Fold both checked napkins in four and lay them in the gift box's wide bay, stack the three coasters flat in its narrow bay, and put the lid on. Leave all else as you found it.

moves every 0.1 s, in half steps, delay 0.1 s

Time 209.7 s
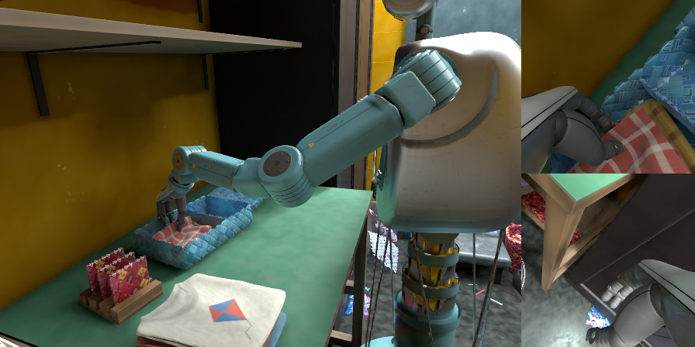C517 R616633574532594487413534535042t515518624i521575626m504575625e645517600 L436605469505600498586495450012t515466624i521439626m504441625e509554410

Li500498499m500492500
Lt500501500m500496500
hold
Lm500501500
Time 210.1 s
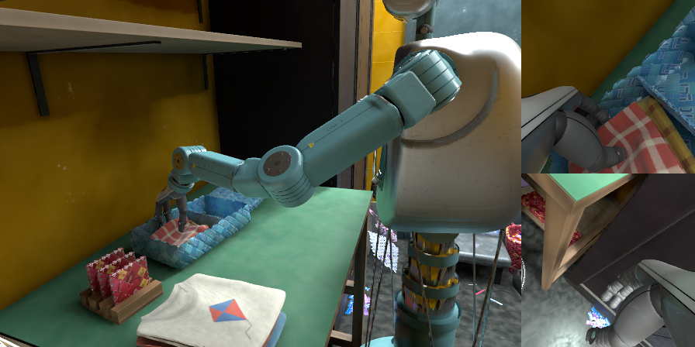C517 R616633574532594487413534535042t515518624i521575626m504575625e645517600 L436605469505600498586495450024t515472624i521435625m504431625e509554410

L500498500
L500488500500500502500m500502500e496492490
L502476498502500504500m500502500
L504462498504500506500m500502500
L506452494504500506500m500502500
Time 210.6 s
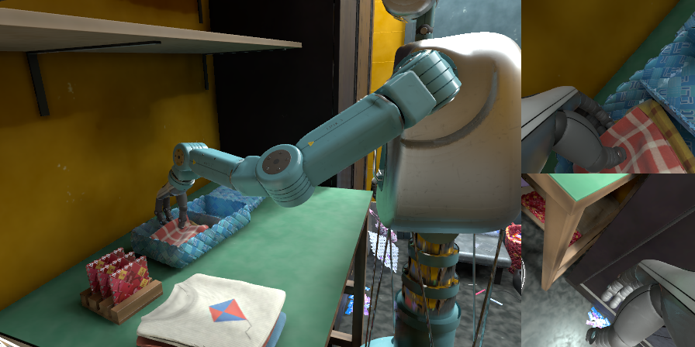C517 R616633574532594487413534535042t515518624i521575626m504575625e645517600 L437600469502600499586498450023t515472624i521435625m504433625e509553407

L516448486504500506500
L528452474504500508500
L536460469506500508500
L534468468506500506500
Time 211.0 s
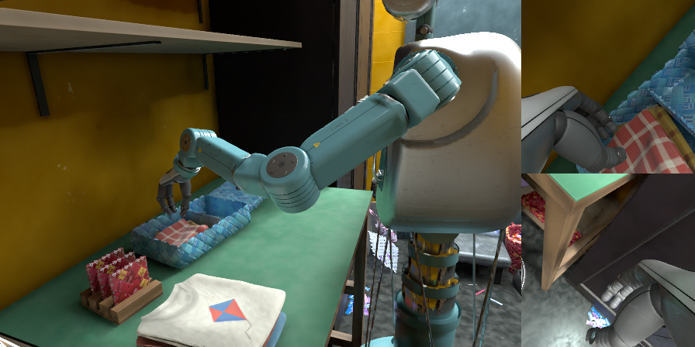C517 R616633574532594487413534535042t515518624i521575626m504575625e645517600 L442590465496600502586505450022t515472624i521435625m504435625e511552396

L522482480502500504500
hold
hold
L500502500
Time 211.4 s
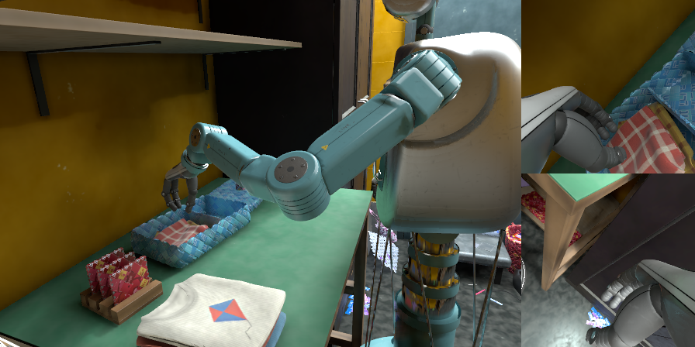C517 R616633574532594487413534535042t515518624i521575626m504575625e645517600 L444588462494600503586507450022t515472624i521435625m504435625e513552392

L502504502
L512522510498502496500
L524544522496502494500
L530560528496502492500
